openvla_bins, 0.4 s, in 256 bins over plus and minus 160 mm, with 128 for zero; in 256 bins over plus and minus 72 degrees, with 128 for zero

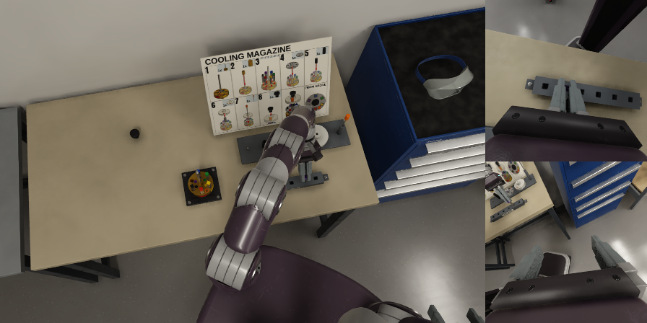R 532 387 1080, -3 -40 92, 99 10 7, 94. L 206 49 1400, 11 82 56, -98 18 -7, 9. Base. Camera 1396, 0 -33 -94

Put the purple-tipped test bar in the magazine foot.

128 128 128 128 128 128 255 127 124 118 128 128 128 0 128 128 128
